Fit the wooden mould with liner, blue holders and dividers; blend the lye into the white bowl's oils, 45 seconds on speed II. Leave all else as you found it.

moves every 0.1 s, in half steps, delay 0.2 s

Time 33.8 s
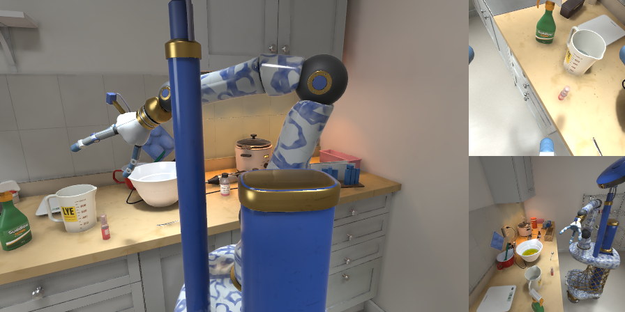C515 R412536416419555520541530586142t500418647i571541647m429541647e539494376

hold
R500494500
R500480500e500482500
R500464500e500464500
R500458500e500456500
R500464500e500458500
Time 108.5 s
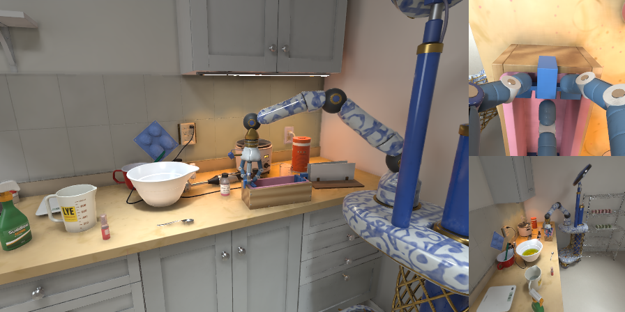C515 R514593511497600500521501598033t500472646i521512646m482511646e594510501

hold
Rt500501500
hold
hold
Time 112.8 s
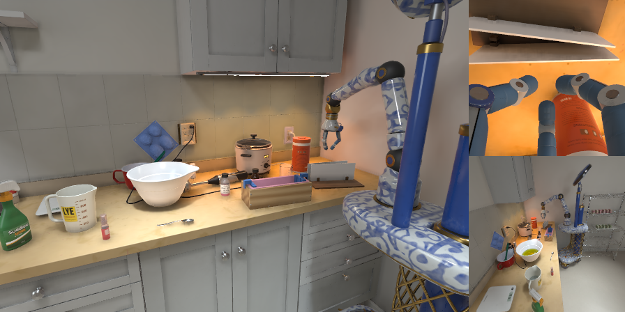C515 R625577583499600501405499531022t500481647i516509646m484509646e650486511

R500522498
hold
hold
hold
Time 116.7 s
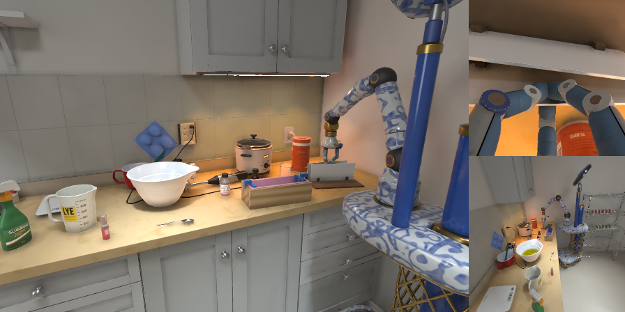C515 R626597583500600500405500531000t500494646i506503646m491505646e650490519

R500474500
R500474498
R500476500
R500480500
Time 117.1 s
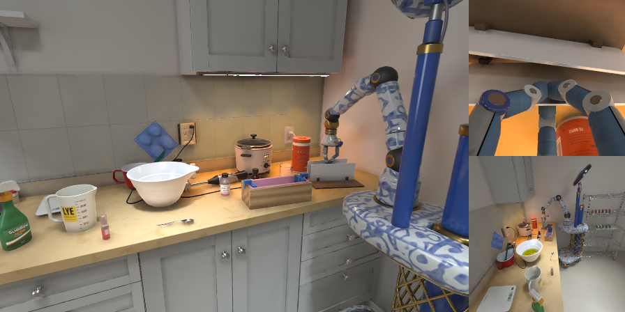C515 R626593583500600500405500531000t500494646i505503646m491505646e650489517

R500488500
hold
R500498500
hold
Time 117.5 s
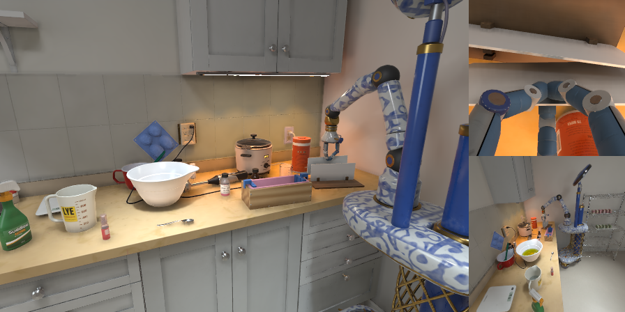C515 R626590583500600500405500531000t500494646i505503646m491505646e650488515

R500496500
R500482500
R500464500
R500436498
R500414498
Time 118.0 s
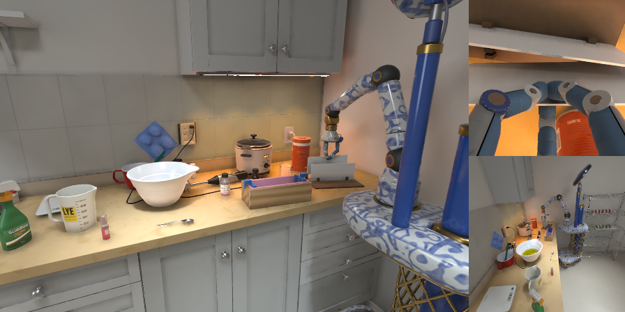C515 R626587583500600500405500531000t500494646i505503646m491505646e650487514

R498404498
R493406494
R476426478502500500500
R456448461
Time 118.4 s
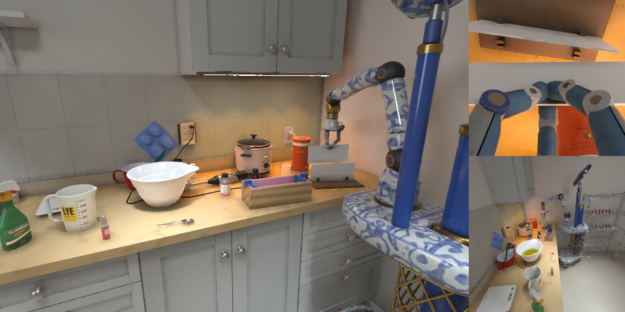C515 R626569582500600500405500531000t500494646i505503646m491505646e651484507

R437472444503500503500
R426490438505498505500
R421494433505498505500
R420494430503498503500
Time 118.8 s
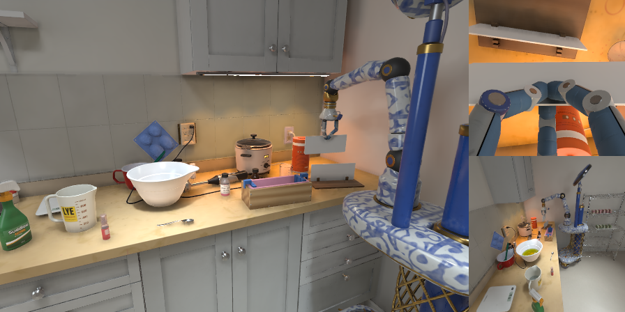C515 R615559573498600503405497531000t500494646i505503646m491505646e649482497

R420496430503498503500
R419498432
R419500432502498502500
R419500432
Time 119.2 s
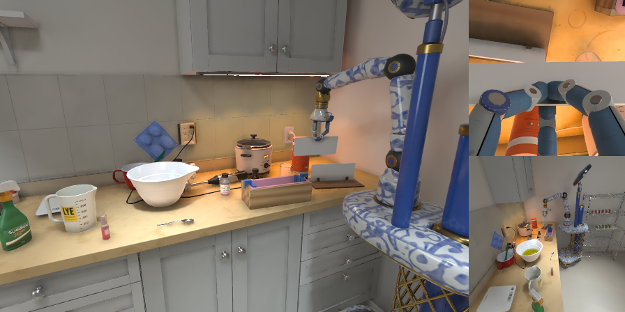C515 R597558558496600507404495529000t500494646i506503646m491505646e648480490

R419502432
R419504432500498500500
R421504435498498500500
R421506433496498499500
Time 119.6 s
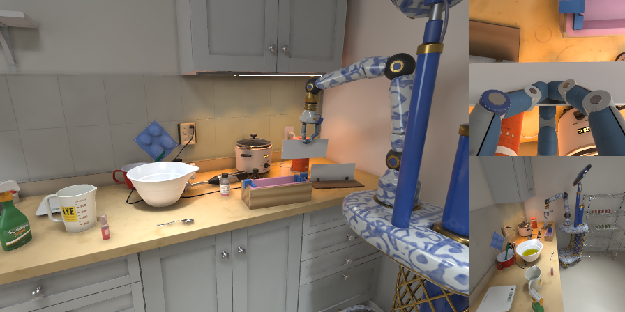C515 R580559544496600508404494528000t500494646i505503646m491505646e644481490

R419508432497498497500
R419508432497498497500
R419510434497498497500
R424512437497500497500
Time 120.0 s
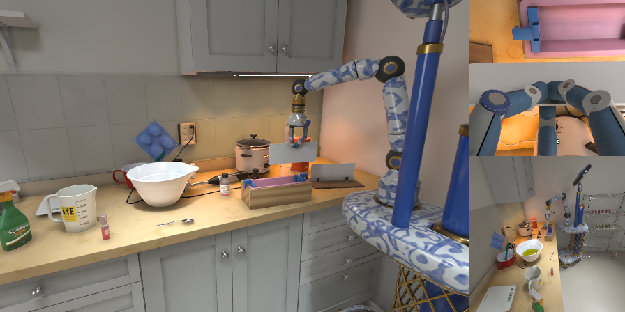C515 R562560529498600506404497527000t500494646i506503646m491505646e636483496

R443522452497500497500
R463532467
R483534486
R493530494
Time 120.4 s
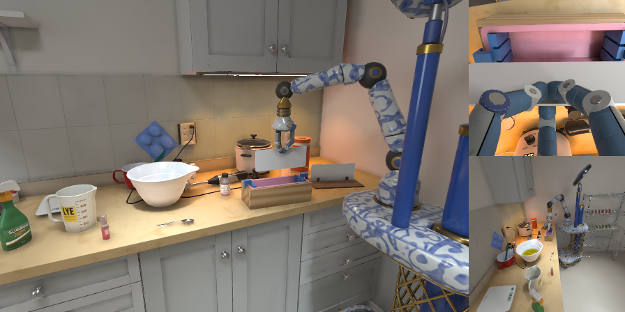C515 R548564517502600503404501527000t500494646i506503646m491505646e625488501

R500518500
hold
hold
hold
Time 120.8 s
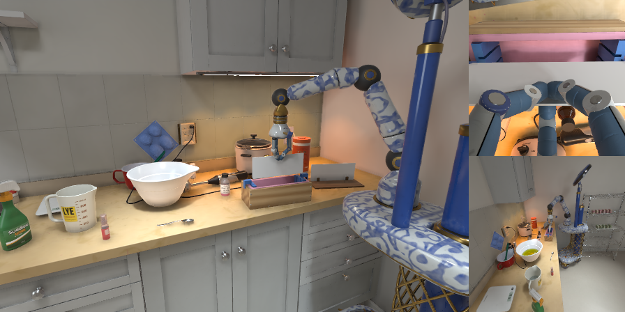C515 R546570516501600503404500527000t500494646i506503646m491505646e624489501

R498504498500498498500
R499510496501498494500
R499512496501498494500
R499510498501500494500
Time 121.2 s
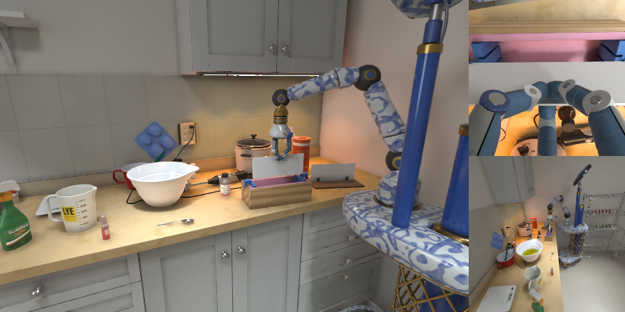C515 R546570516502600504403501526000t500494646i506503646m491505646e622489502

R500504498501500496500
hold
hold
hold
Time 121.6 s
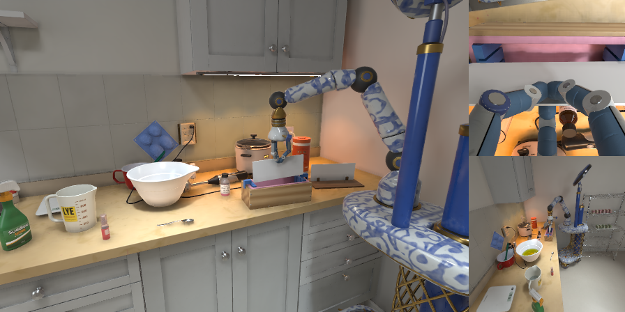C515 R546572515505600504403504525000t500494646i506503646m491505646e621490502

hold
R500504502
R500506502500502500500
R498508502
R498510500500502500500
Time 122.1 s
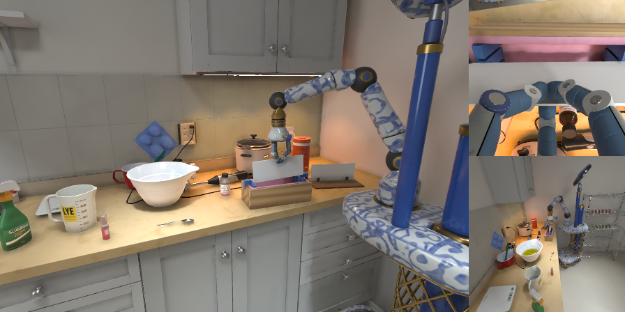C515 R546573515506600504404504526000t500494646i505503646m491505646e620490502

R500510500
R500508500
R496504499
R492502498
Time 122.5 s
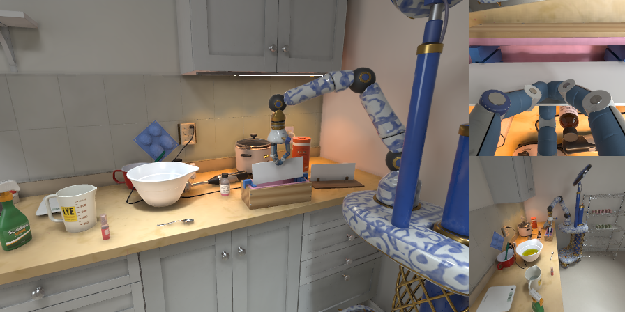C515 R546575515506600504404504527000t500494646i505503646m491505646e620491503

R496502499500500502500
R500504502499500504500
R503504503499498506500
R503504503499498506500
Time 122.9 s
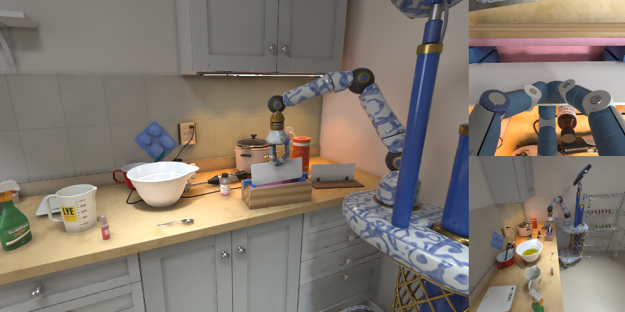C515 R545576515504600504404503527000t500494646i506503646m491505646e619491503

R504506501
R504506501499500504500
R502504500
hold
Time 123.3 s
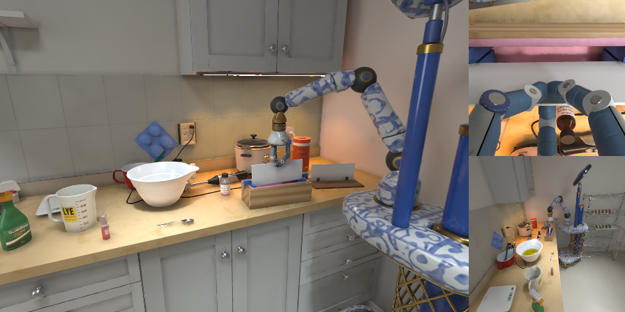C515 R545577515501600503403500526000t500494646i506503646m491505646e621490503

R500500500
hold
R500500500
R502510500
R502520498
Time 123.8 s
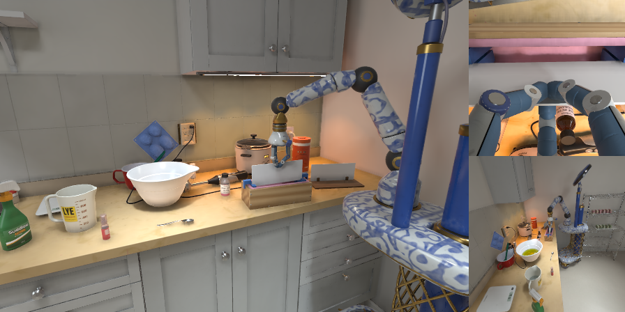C515 R545577516501600503403500526000t500494646i506503646m491505646e622490503

R502526500
R500528500e493508513
R502532500
R500534500500500500500
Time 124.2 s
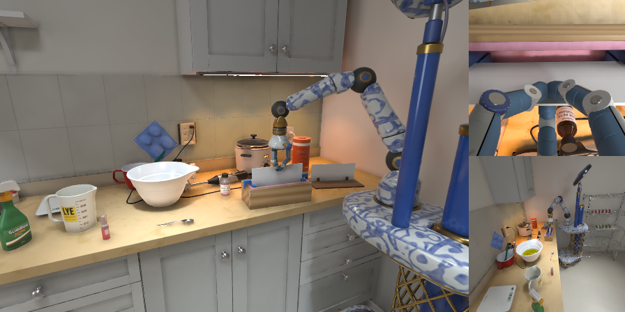C515 R546583515501600503403500526000t500494646i506503646m491505646e620491504

R500536500
R500536500
R500530500
R500522498
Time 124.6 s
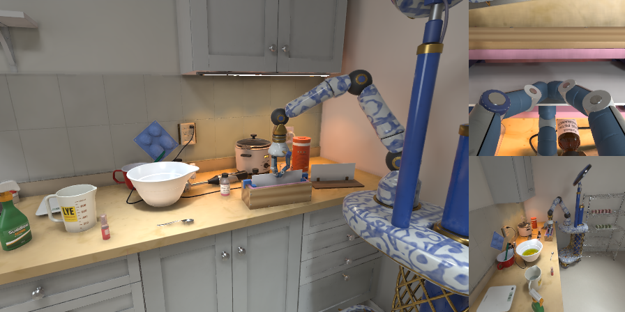C515 R546591516501600503403500526000t500494646i506503646m491505646e618493506

R500518500
R500514500
R502508500
hold
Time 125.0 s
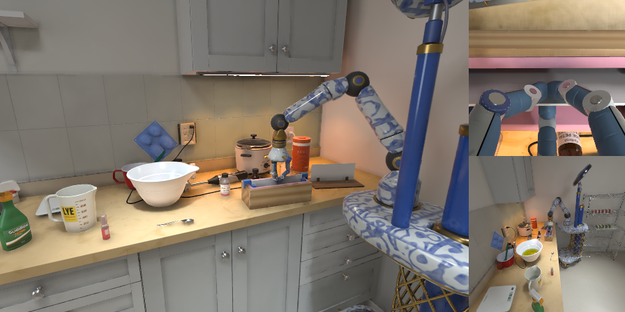C515 R546595515501600503403500526000t500494646i506503646m491505646e616494507

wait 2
Rt500511494i487493491m514491491
R500500500t500501500i499500500m501500500
Rt500499500i501500500m499500500
Rt500498500i501501500m499501500
Rt500498499i501501499m499500499
Rt500498499i502501499m499501499
Rt500493500i506503500m495503499
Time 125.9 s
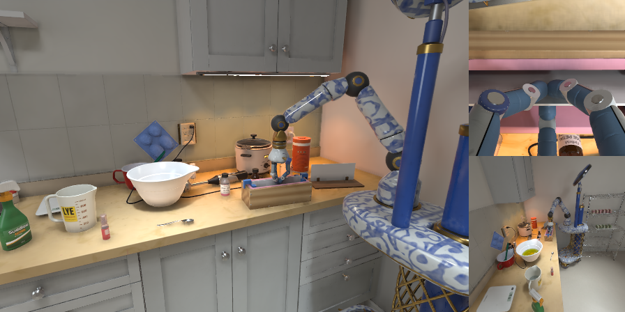C515 R546595515501600503403500526004t500492646i508504646m489507647e616494507

Rt500493501i506504501m494503500
Ri505503501m497501500
Rm500499500
hold
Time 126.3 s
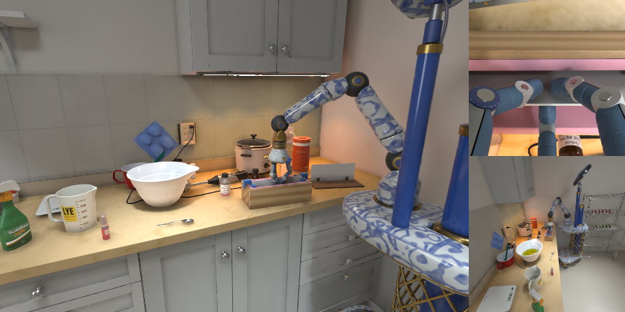C515 R546596515501600503403500526016t500485647i513508647m484509646e616494507

Rm502499500
hold
hold
R500482500t500497500i503501500m498501500
R500462500
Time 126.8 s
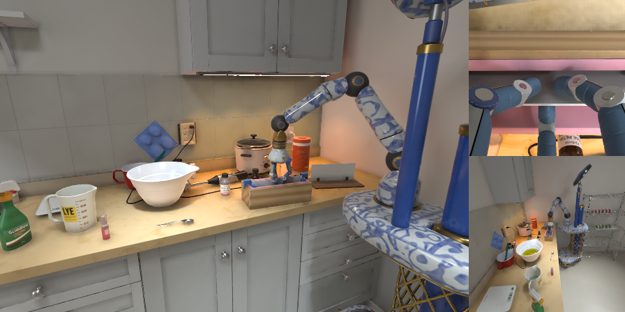C515 R546596515501600503403500526016t500484647i514508647m486508646e616494507

R502448502502500500500t500497500i502501500
R504442509503500503500
R513438525505502507500
R521438544508502512500
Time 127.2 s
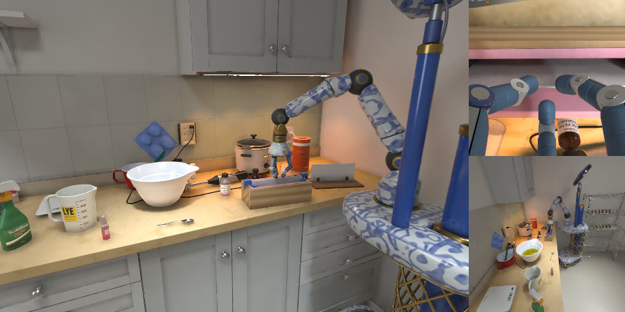C515 R546585516500600504403499526021t500481647i516509647m484509646e620491505

R529436562510502517500
R532436573512504521500
R533434577513504524500
R533436577514504522500
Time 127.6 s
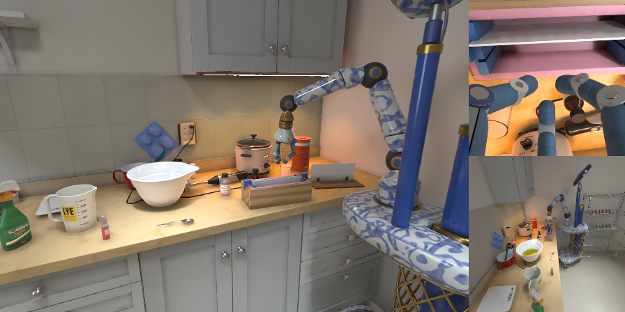C515 R551572529487599511405485528021t500481647i516509647m484509646e633485499

R538444576514504520500
R544454578513504515500
R553468582512506509500
R559482581511506505500
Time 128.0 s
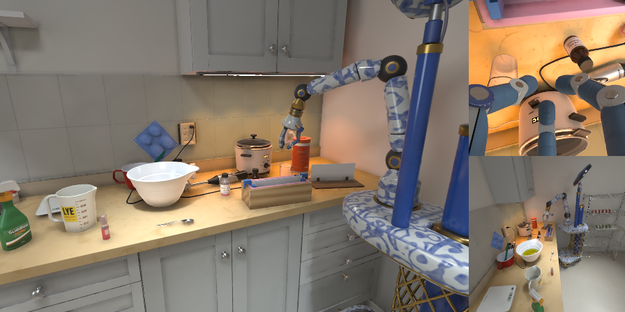C515 R559559546474594521409468528021t500481647i516509647m484509646e643481491

R566492577508506500500
R574496572507506497500
R581500568505508495500
R585500559504508493500
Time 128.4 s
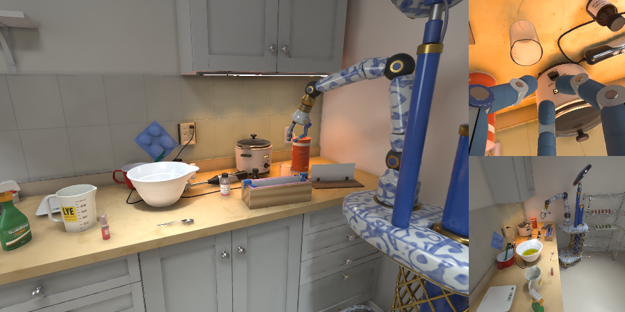C515 R574557563474592528411465530021t500481647i516509647m484509646e647480490

R589502549500506490500
R593508540496506489500
R596518528489506487500
R597526514483506486500
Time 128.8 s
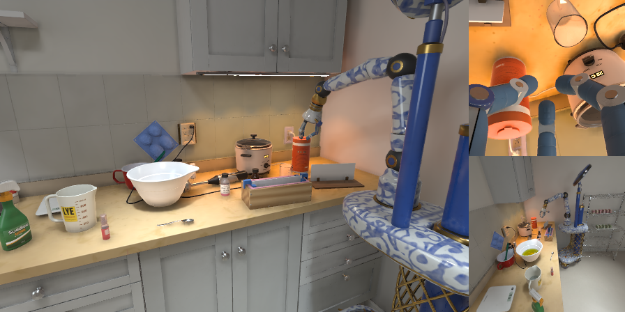C515 R593558574480594530411471534021t500481647i516509647m484509646e649480490

R595534506479506485500
R595538499475506484500
R593542497473506484500
R589546496475506484500
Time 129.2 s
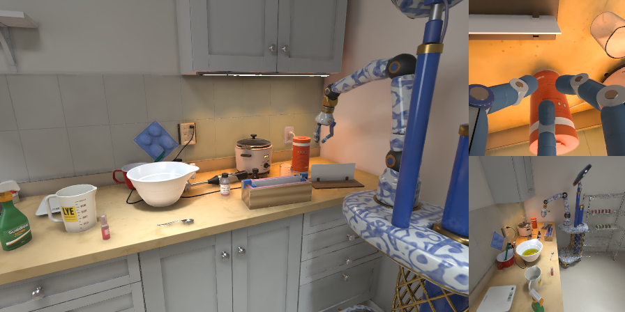C515 R614565575491598515410486541021t500481647i516509647m484509646e650481494

R566552497482504488500
R539554499489502493500
R518550500495500497500
R506540499499500498500
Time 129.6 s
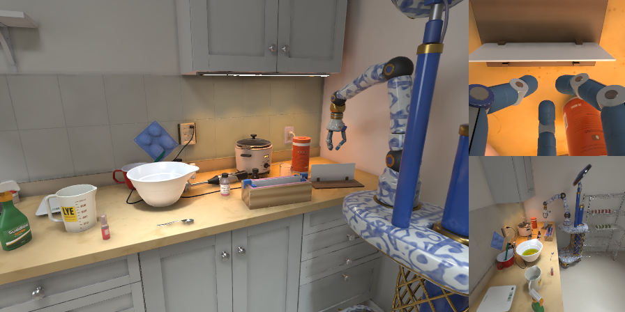C515 R629576574499600502411499545021t500481647i516509647m484509646e651482501

R500520500
R498506498
hold
R500500500
